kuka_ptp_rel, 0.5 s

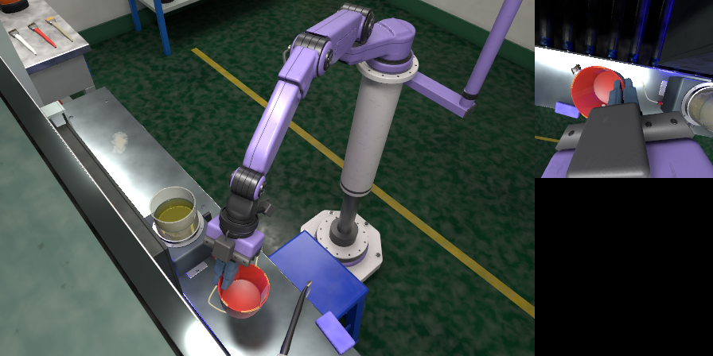R joints 15 -38 69 48 -5 39 6, 703 202 155, 39 11 -91, 35 -94 4, 7. Camera 884 541 893, -42 -49 -76, -76 64 0

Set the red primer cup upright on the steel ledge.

PTP_REL {A1 -5.00, A2 6.17, A3 12.83, A4 -9.45, A5 10.71, A6 -3.55, A7 -8.78}
GRIP(0.8)
